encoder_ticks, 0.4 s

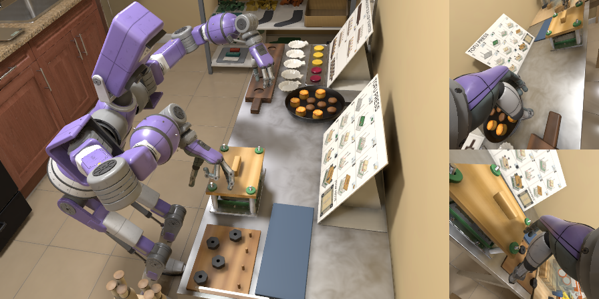R joints 151 46 -101 140 -110 100 -103, 428 -170 127, 3 -42 -91, 100 8 0, 96, tips 15 -11 123, 23 104 125, 6 104 125, -10 40 66. L joints 128 81 -76 96 111 -75 -29, 494 363 151, 1 -1 -100, -70 71 -1, 42, tips 15 -18 125, 23 -76 125, 6 -75 126, -10 -40 66. Torso joints 334. Base. Camera 728 -914 936, -24 72 -65, 97 23 -10
3762,2573,895,3643,797,3190,875,96,15,-11,123,23,104,125,6,104,125,-10,40,66,3504,2967,1178,3141,3310,1190,1722,42,15,-18,125,23,-76,125,6,-75,126,-10,-40,66,334,0,0,2048

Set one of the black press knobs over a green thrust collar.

3764,2601,897,3646,791,3177,850,84,15,0,124,23,94,125,6,97,125,-10,40,65,3504,2967,1178,3143,3309,1190,1723,43,15,-18,125,23,-75,125,6,-75,126,-10,-40,65,334,0,0,2048
